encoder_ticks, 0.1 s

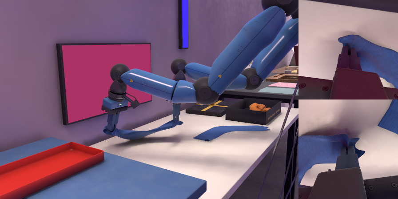R joints -40 33 75 8 -102 102, 495 168 94, -1 17 -99, -86 -50 -7, 2. L joints 22 32 75 6 -92 -24, 644 412 94, 28 -1 -96, -5 -100 -1, 3. Torso joints 642. Base. Camera -141 1178 403, 60 -78 -18, -79 -61 -3
1597,2422,2903,2139,886,3203,2,2293,2414,2906,2121,997,1780,3,642,0,0,2048

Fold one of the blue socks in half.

1620,2323,3100,2140,834,3185,3,2254,2362,3031,2113,926,1824,2,642,0,0,2048
